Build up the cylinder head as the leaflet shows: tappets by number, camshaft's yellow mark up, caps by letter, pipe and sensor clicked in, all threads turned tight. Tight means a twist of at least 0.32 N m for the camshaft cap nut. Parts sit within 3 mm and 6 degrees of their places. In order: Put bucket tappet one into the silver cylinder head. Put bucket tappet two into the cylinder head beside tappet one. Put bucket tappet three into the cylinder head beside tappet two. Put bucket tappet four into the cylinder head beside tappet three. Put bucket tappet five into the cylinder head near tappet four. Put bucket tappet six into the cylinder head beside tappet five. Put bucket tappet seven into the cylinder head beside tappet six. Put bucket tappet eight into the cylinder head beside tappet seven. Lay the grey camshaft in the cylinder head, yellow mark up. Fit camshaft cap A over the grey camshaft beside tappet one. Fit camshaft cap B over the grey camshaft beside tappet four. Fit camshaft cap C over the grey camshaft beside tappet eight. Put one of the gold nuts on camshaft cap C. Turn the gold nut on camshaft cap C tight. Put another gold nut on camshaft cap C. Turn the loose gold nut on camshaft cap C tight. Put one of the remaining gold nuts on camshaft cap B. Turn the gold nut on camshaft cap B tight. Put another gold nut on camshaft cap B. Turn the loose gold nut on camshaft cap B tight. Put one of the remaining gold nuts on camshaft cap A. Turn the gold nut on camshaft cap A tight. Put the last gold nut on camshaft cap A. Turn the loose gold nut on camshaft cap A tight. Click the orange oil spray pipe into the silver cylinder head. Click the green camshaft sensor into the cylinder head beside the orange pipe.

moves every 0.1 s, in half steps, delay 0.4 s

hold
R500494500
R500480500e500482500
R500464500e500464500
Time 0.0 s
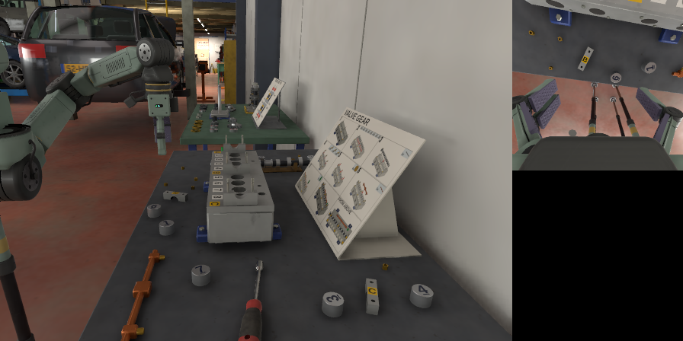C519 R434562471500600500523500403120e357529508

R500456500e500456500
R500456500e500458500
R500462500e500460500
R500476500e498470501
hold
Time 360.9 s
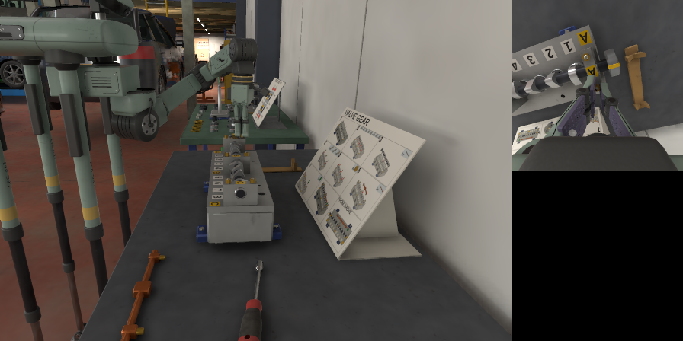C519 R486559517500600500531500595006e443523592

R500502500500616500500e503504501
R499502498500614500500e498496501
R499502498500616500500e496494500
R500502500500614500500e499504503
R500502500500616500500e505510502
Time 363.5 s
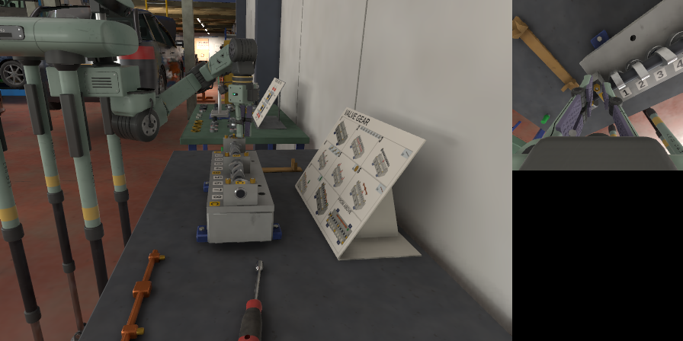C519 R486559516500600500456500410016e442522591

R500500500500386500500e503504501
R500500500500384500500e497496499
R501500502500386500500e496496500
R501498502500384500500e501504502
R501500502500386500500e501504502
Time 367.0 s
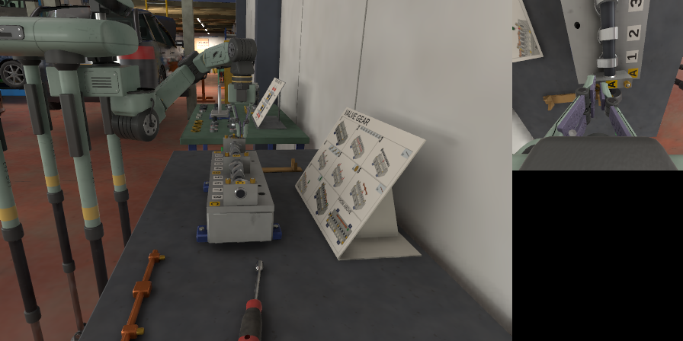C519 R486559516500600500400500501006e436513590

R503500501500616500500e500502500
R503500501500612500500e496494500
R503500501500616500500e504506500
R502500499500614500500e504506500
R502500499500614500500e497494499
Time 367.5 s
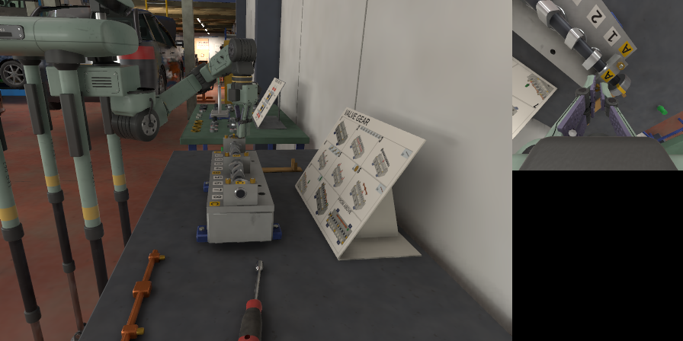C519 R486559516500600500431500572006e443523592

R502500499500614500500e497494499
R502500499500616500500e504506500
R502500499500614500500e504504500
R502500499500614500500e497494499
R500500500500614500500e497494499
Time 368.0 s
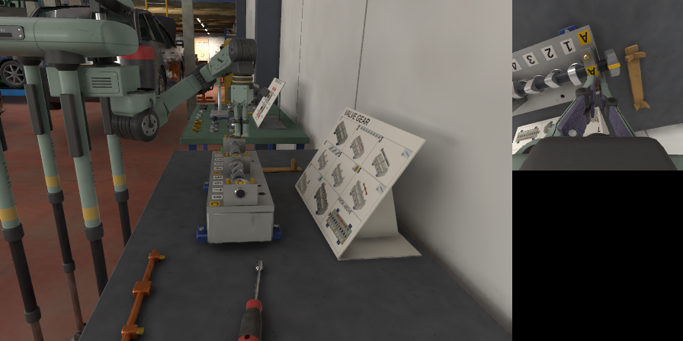C519 R486559517500600500531500595006e443523592

R500500500500616500500e504506500
R499500498500614500500e504504500
R499500498500614500500e497494499
R499500498500614500500e497494499
R500500500500614500500e504506500
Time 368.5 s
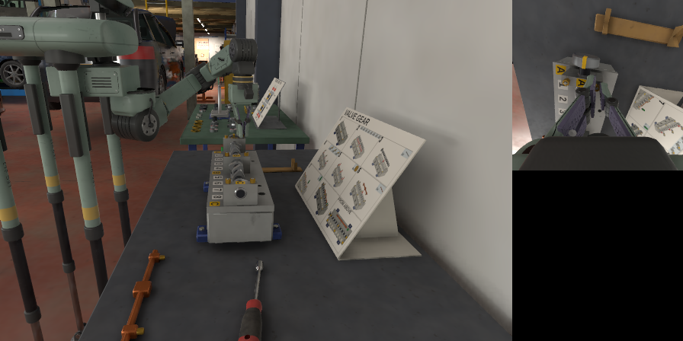C519 R487559516500600500599500516006e443523592

R500500500500616500500e502502499
R500500500500614500500e496494500
R498500501500612500500e496496500
R498500501499616498500e503508501
R498500501500606500500e501504502
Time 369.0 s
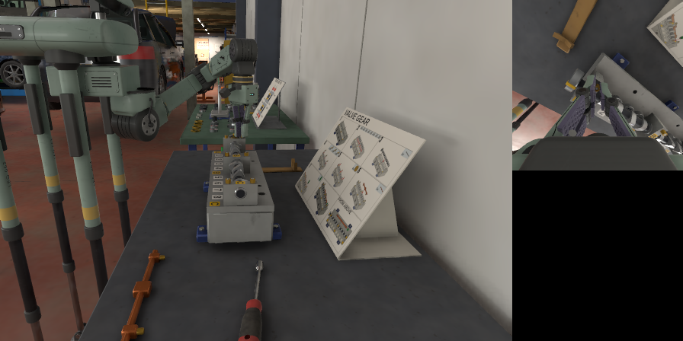C519 R486559516500600500559500419006e444524592

R500500500500566500500
Re497496499
hold
hold
R500500500500500500510
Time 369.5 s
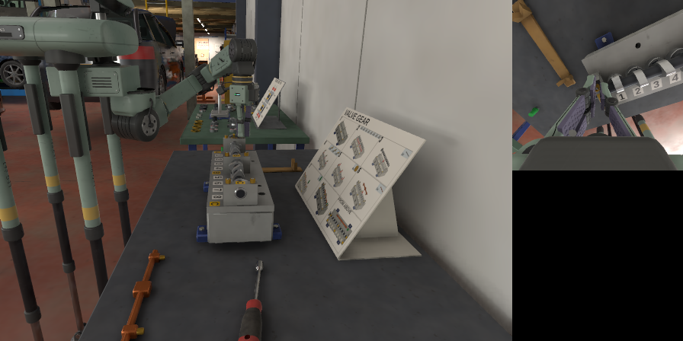C519 R486559516500600500459500409006e444524592

hold
hold
hold
R500500500502492499500
R500500500500452500500
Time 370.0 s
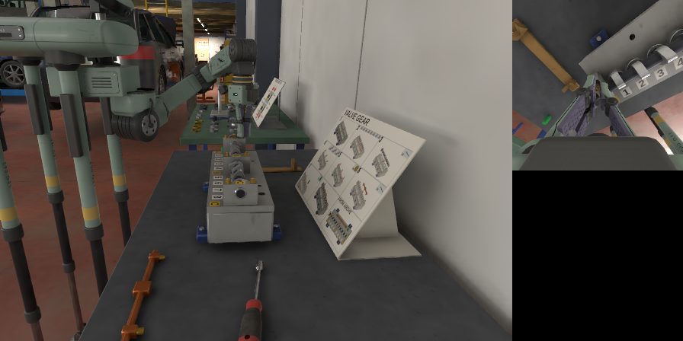C519 R486559516500600500450500414006e443523592

R500500500500408500500
R501498502500390500500e468452494
R503498501500388500500e483474498
R502500499500386500500e495492498
R502502499500386500500e498500501
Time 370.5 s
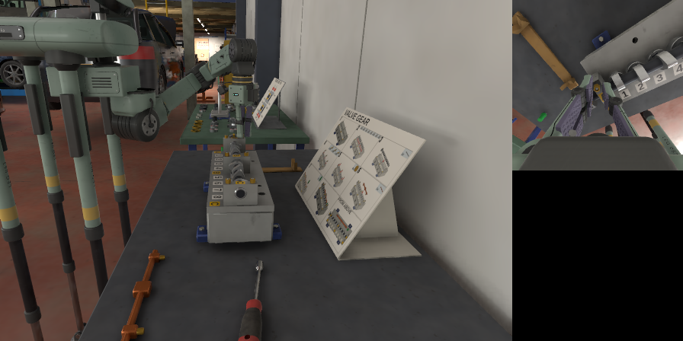C519 R486559516500600500464500407016e442521591

R501500502500386500500e502506504
R501500502500386500500e498500501
R501500502500388500500e496496500
R501500502500386500500e498500501
R500500500500384500500e501502502
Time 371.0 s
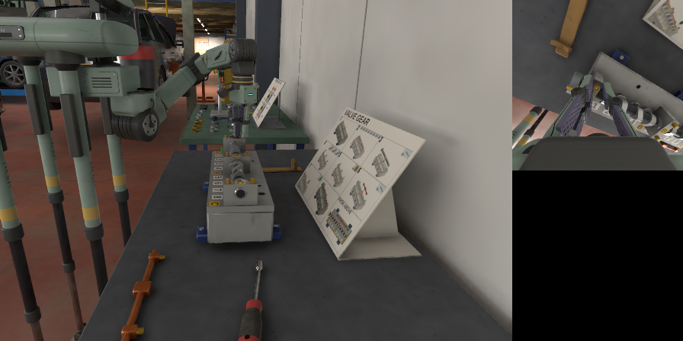C519 R486559516500600500565500424016e438514590

R500500500500386500500e502506504
R498500501500388500500e502508504
R498500501500386500500e496498500
R498500501500386500500e496496500
R500500500500386500500e503504501
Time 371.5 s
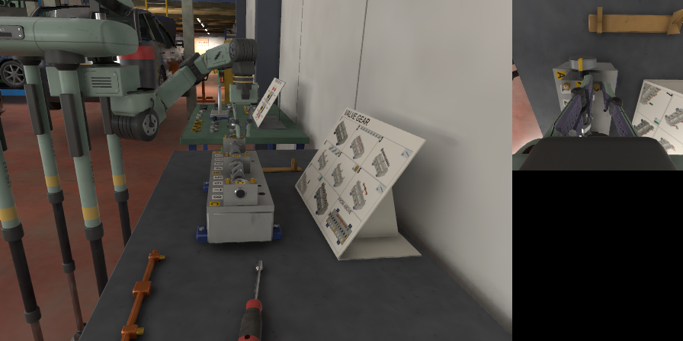C519 R487559516500600500597500523016e438514590

R500500500500384500500e500500500
R498500501500388500500e497498499
R498500501500386500500e497496499
R500500500500384500500e500498500
R499500498500384500500e504504500
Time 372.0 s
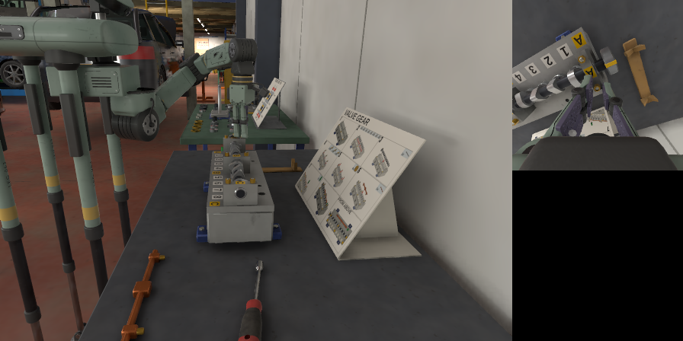C519 R486559516500600500525500597016e437515591

R499500498500384500500e505508502
R499500498500384500500e495492498
R500500500500392500500e486478494
R500500500500432500500
hold
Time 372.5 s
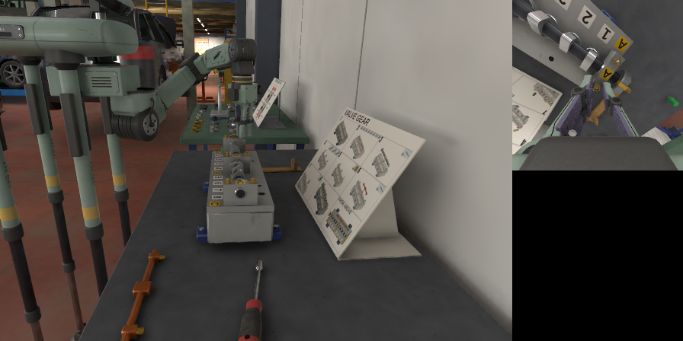C519 R486559516500600500426500568016e437515591

hold
R500500500500500500500
hold
R498500501500500500484
hold
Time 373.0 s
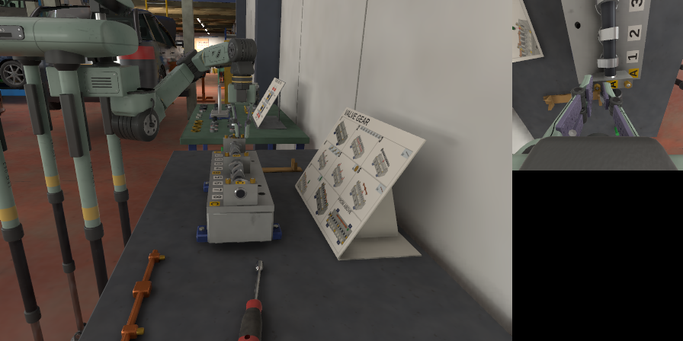C519 R486559516500600500400500501016e435512590

R500500500
hold
hold
hold
hold
hold
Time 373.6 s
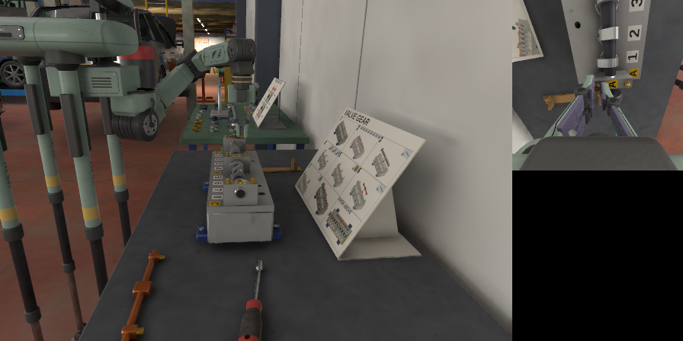C519 R486559516500600500400500501008e435512590

R500500500500508500500
R500500500500548500500e523534509
R501500502500592500500
R501500502500610500500
R501500502500612500500e525540505
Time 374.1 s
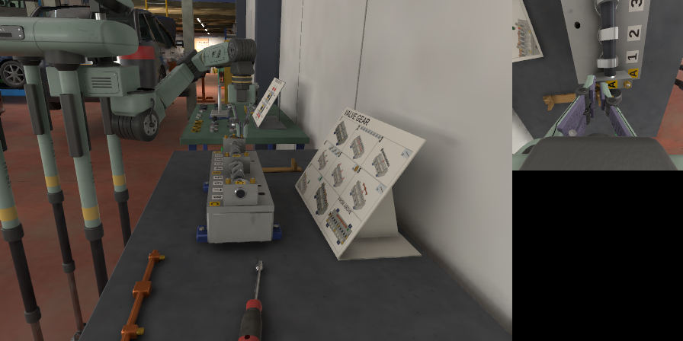C519 R486559516500600500400500501006e435512590

R503500501500614500500e507510501
R502500499500614500500e502500499
R502500499500614500500e504504500
R502500499500614500500e502500499
R502500499500614500500e496492500
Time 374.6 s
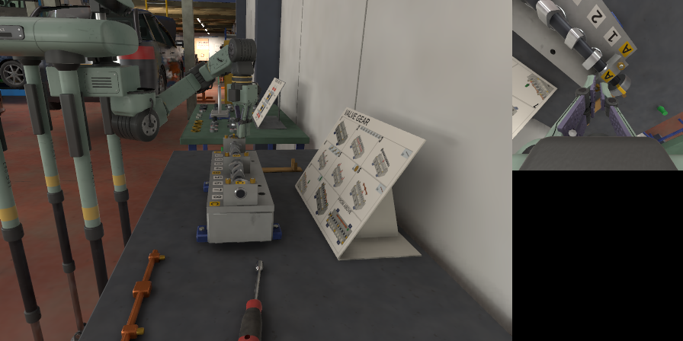C519 R486559516500600500431500572006e443523592

R502500499500614500500e500500500
R502500499500614500500e504506500
R502500499500612500500e502502499
R502500499500614500500e496492500
R500500500500616500500e500498500
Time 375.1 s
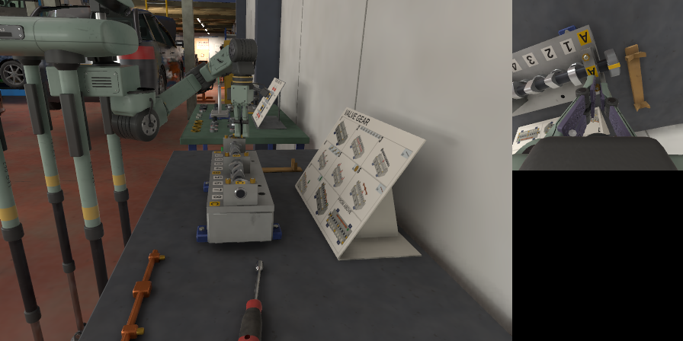C519 R486559517500600500532500595006e443523592

R499500498499614498500e504506500
R499500498500612500500e502502499
R499500498500616500500e502500499
R500500500500616500500e500500500
R500500500500616500500e500500500
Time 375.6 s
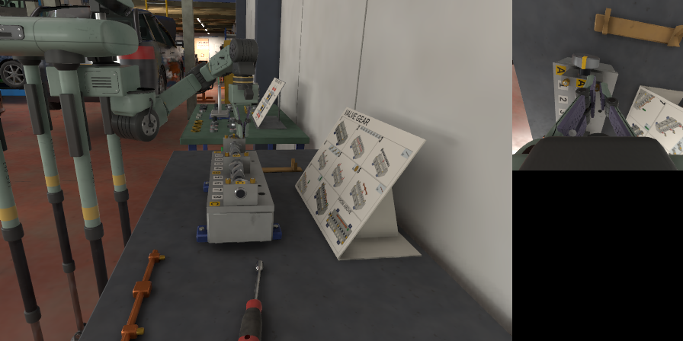C519 R487559516500600500599500515006e443523592

R500500500500616500500e496498502
R500500500500614500500e500500500
R498500501500614500500e498500501
R498500501500614500500e500500500
R498500501500608500500e505510502
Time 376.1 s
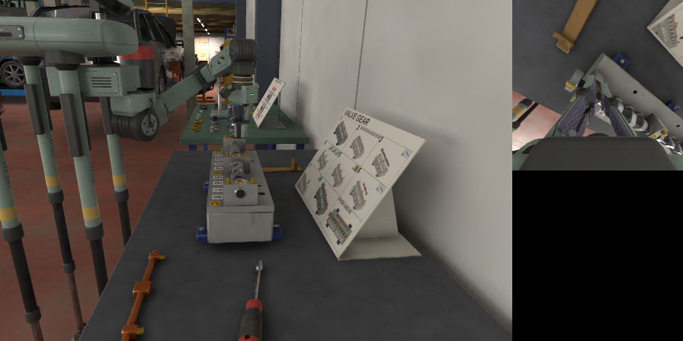C519 R486559516500600500559500419006e444524591

R500500500500568500500e504506500
R500500500500524500500
hold
hold
R500500500500500500510
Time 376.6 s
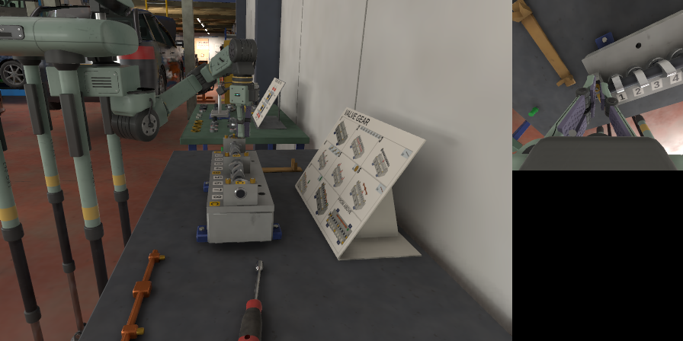C519 R486559516500600500459500409006e444524592

hold
hold
hold
R500500500500474500500
R500500500500428500500
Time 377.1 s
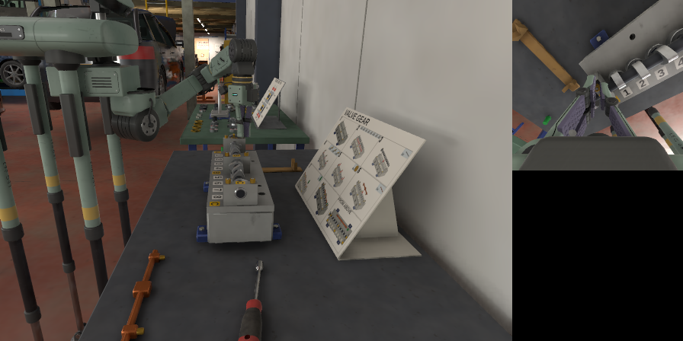C519 R486559516500600500449500414008e444524592

R500498500500396500500e461440494
R503500501500386500500e469454493
R503500501500384500500e490486498
R503500501499386498500e496496500
R501500502499386498500e496496500
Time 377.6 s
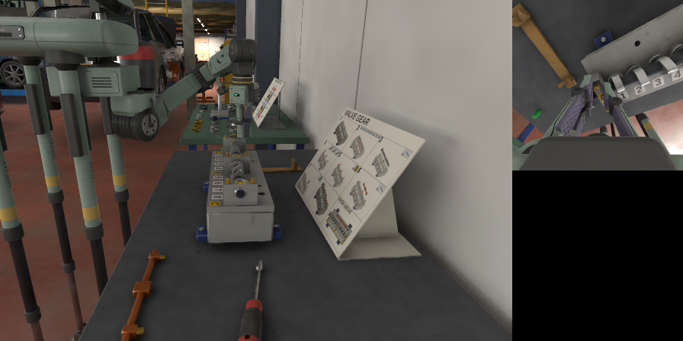C519 R486559516500600500472500404016e442521591

R500500500500386500500e501504502
R500500500498384501500e503504501
R501500502498384501500e500502500
R499500503500386500500e496496500
R500500500500384500500e497498499
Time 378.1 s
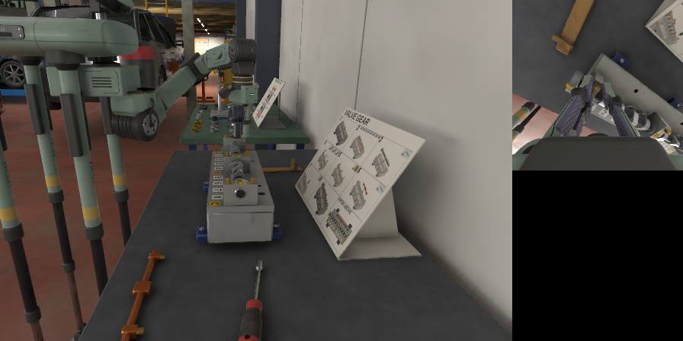C519 R486559516500600500572500431016e438514590

R500500500500388500500e503504501
R499500503500386500500e500500500
R498500501500384500500e498498501
R498500501500386500500e500502500
R500500500500384500500e503506501
